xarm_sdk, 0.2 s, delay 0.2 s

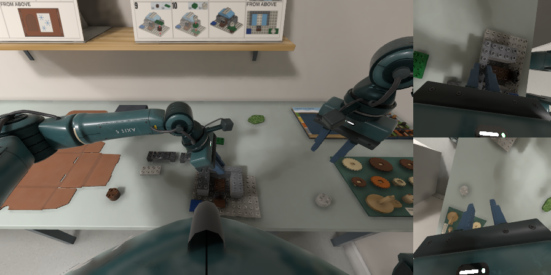R 356 -290 157, 1 -1 -100, 78 63 0, 35. L 381 -42 52, -4 -49 -87, -100 8 0, 14. Base. Head 0 46. Camera 109 0 459, 70 0 -72, 0 -100 0
right.set_servo_cartesian([356.2, -290.0, 157.0, -179.9, 0.8, 129.2])
right.set_gripper_position(273)
left.set_servo_cartesian([380.6, -41.6, 51.6, -179.8, -29.7, -94.8])
left.set_gripper_position(110)
base.move(0.0, 0.0, 0.0)
head.move(0.0, 45.8)

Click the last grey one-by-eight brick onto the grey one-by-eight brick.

right.set_servo_cartesian([356.9, -290.2, 156.6, -179.8, 0.7, 129.2])
left.set_servo_cartesian([380.6, -41.6, 35.5, -179.9, -29.6, -94.8])
left.set_gripper_position(0)
base.move(-0.1, -0.1, 0.0)
